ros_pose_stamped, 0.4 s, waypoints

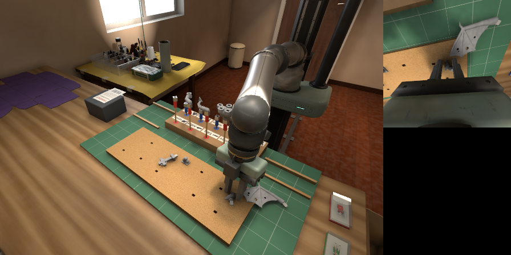R 802 56 41, 14 4 -99, 18 98 7, 25. Base. Camera 1122 138 491, -66 -44 -61, -56 83 0
pose: {position: {x: 0.8024, y: 0.0564, z: 0.0409}, orientation: {x: 0.091, y: 0.993, z: 0.027, w: 0.069}}
gripper: {position: 0.0247}
base: {forward: 0.0000, left: 0.0000, turn_left: 0.000}

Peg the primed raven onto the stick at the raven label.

pose: {position: {x: 0.8024, y: 0.0565, z: 0.0406}, orientation: {x: 0.091, y: 0.993, z: 0.027, w: 0.068}}
gripper: {position: 0.0185}
base: {forward: -0.0001, left: 0.0000, turn_left: 0.000}
